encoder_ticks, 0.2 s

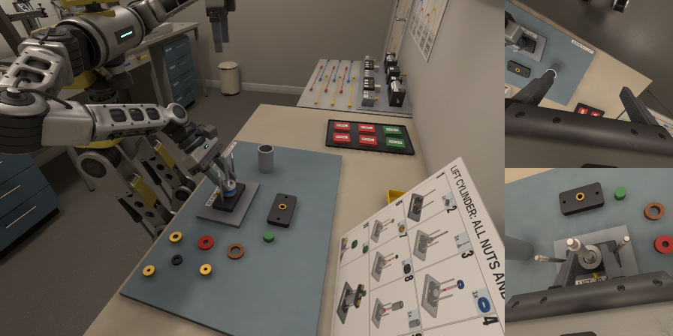R joints 78 72 -107 127 -153 64 91, 432 -315 84, 59 -17 -79, -27 -96 0, 37. L joints 113 8 -84 82 -69 102 -102, 403 -26 359, 0 0 -100, 0 100 0, 110. Torso joints 432. Base. Camera 553 -843 526, -8 80 -60, 100 7 -5
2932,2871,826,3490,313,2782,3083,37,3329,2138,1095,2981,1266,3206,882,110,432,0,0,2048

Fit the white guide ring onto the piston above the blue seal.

2930,2870,826,3489,311,2781,3085,27,3328,2139,1095,2981,1266,3206,882,110,432,0,0,2048
